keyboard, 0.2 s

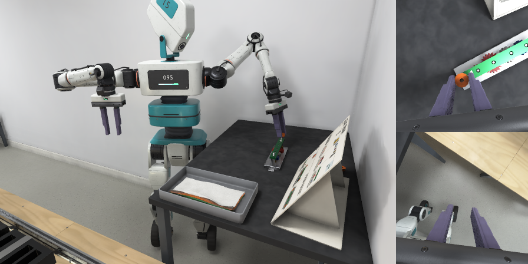R -381 356 983, -1 100 0, -100 -1 8, 40. L 414 448 1141, 22 96 -18, -73 4 -68, 29. Base. Camera 538, -1 35 94, 100 3 0

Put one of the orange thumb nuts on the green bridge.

L> f2 x10
